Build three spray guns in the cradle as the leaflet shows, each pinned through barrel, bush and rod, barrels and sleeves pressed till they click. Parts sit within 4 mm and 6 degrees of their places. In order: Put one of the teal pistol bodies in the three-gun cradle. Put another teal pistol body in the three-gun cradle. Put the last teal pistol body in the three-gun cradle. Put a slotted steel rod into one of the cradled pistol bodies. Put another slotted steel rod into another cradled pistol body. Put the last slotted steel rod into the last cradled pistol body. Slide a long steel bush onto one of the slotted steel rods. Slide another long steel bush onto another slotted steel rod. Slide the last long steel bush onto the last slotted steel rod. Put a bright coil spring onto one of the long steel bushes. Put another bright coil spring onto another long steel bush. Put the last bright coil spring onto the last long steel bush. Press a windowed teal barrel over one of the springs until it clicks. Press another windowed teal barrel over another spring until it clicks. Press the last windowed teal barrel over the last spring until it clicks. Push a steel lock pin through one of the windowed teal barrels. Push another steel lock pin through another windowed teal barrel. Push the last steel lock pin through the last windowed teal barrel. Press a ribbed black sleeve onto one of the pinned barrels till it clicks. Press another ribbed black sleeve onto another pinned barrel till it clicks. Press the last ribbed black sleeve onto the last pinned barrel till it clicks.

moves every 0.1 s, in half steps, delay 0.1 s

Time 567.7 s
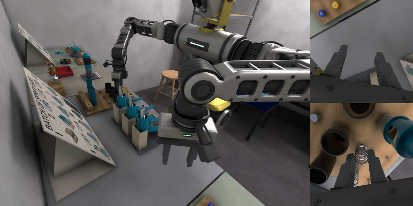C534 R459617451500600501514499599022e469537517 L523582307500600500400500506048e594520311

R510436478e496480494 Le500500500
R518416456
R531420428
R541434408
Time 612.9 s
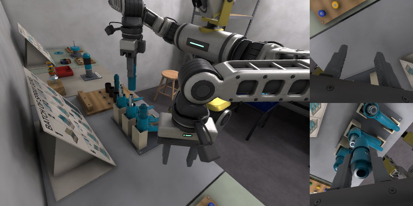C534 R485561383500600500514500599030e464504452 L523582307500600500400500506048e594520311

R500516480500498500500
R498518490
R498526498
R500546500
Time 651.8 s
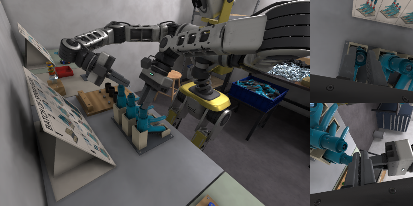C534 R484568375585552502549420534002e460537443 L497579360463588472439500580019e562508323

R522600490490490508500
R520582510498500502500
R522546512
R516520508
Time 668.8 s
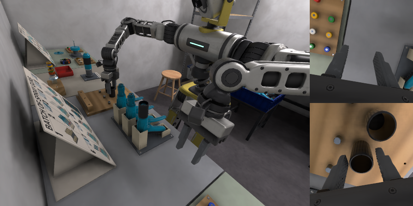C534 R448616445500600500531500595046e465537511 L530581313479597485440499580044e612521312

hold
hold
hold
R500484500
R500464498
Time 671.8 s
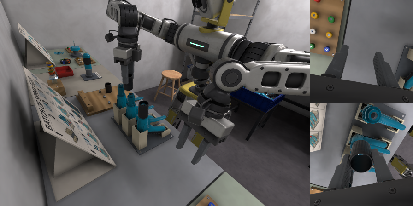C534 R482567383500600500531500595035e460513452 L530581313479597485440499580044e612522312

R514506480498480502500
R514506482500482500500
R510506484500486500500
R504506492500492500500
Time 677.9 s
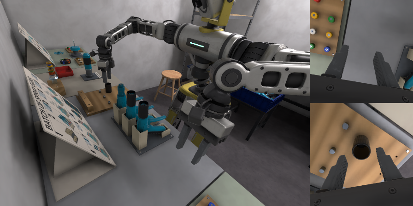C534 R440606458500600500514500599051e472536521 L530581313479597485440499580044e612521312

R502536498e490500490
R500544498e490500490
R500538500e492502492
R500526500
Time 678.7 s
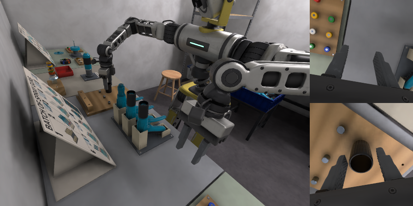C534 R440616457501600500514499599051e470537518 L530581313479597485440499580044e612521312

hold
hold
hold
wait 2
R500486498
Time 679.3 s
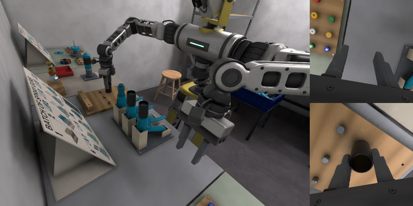C534 R440616457501600501514499599035e470537518 L530581313479597485440499580044e612521312

R502466496
R510440484
R518420464500502500500
R530418440
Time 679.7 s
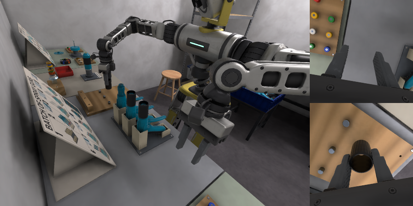C534 R442607455500600500514500599035e470536519 L530581313479597485440500580044e612521312

R541428422500502500500
R545434412500502500500e462474438
R545436410500504500500e461466430
R547436410e465462426
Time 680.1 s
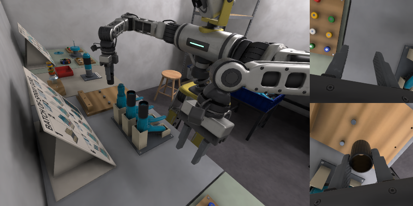C534 R451591437500600501516500599035e464532510 L530581313479597485440500580044e612521312

R547436410
R545436410500502498500
R545438410498504498500
R543442414
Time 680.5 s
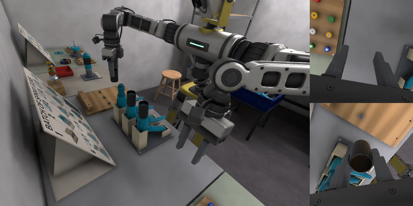C534 R461576418500600501518499598035e458523492 L530581313479597485440500580044e612522312

R539448422500502500500
R530468444500502500500
R518488466
R508498486
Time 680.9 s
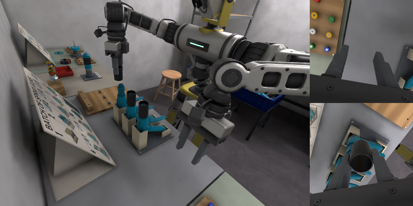C534 R468567404500600501519499598035e456517474 L530581313479597485440499580044e612522312

R502500496
hold
hold
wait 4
R504504492500498500500
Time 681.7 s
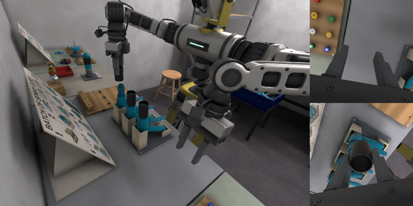C534 R469567402501600500519500598035e456517473 L530581313479597485440499580044e612522312

R510506482500494500500e502492480
R512508476500492500500
R512508478500494500500
R508510486500496500500
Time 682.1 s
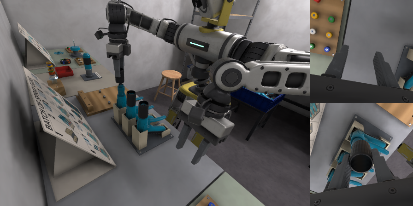C534 R471568399501600500516500599035e457516469 L530581313479597485440499580044e612521312

R502512496
R500522500
R500532500
R500522500
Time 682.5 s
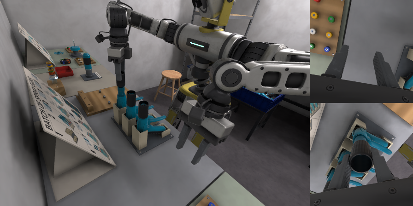C534 R472572397501600500514500599035e456517467 L530581313479597485440499580044e612521312

hold
hold
R500516500
R500534498
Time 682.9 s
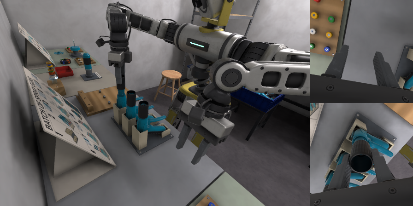C534 R472574397501600500514500599035e456518467 L530581313479597485440499580044e612521312

R500540498
R502538498
R502532500
R500528500
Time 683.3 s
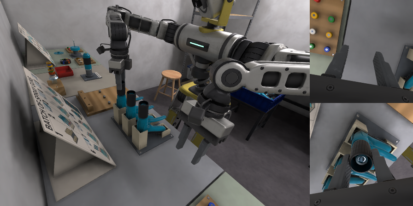C534 R472582396501600500514500599035e455522466 L530581313479597485440499580044e612521312

R498528504
hold
hold
hold
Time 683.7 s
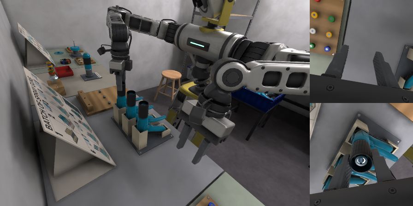C534 R473582396500600499514501599035e455522466 L530581313479597485440499580044e612521312

R498514504
R498502504502500498513
R498500502
hold
hold
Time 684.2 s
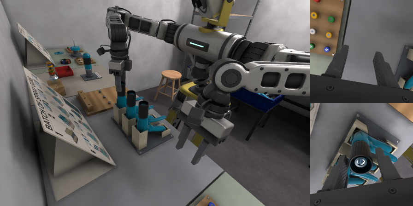C534 R472582396501600500514500599048e455523467 L529582313479597485440500580044e612522312

R500496500
R500486500
R500470500
R502442500500496502500
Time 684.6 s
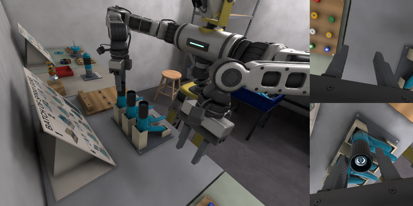C534 R472581396501600500514500599048e455522466 L529581313479597485440499580044e612521312

R506422500500486502500e510458500
R520424498500456500500
R532438494500426500500
R536458494500418500500
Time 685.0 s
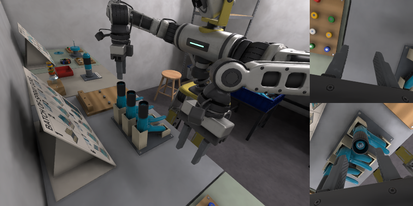C534 R474566396500600500498500600048e457515466 L530581313479597485440499580044e612521312

R536476496500424500500
R526488498500442500500
R514494498500464500500
R506498498500484500500
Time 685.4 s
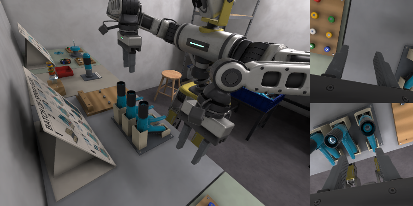C534 R482560395500600500446500584048e458514463 L530581313479597485440499580044e612521312

hold
R500500500
R500500500500500500500
hold
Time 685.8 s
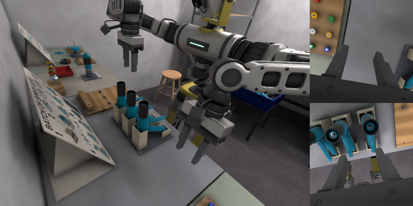C534 R482559395500600500440500580048e458514462 L530581313479597485440499580044e612521312

hold
hold
hold
hold
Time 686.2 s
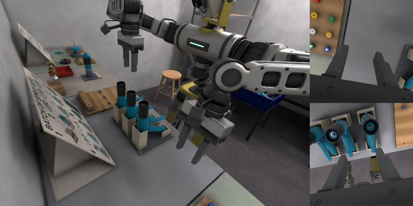C534 R482559395500600500440500580048e458514462 L530581313479597485440499580044e612521312

hold
hold
hold
hold
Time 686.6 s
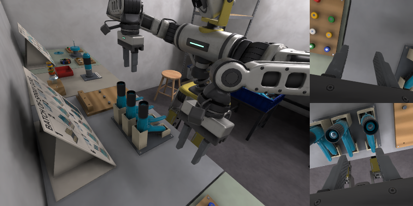C534 R482559395500600500440500580048e458514462 L530581313479597485440499580044e612521312

done
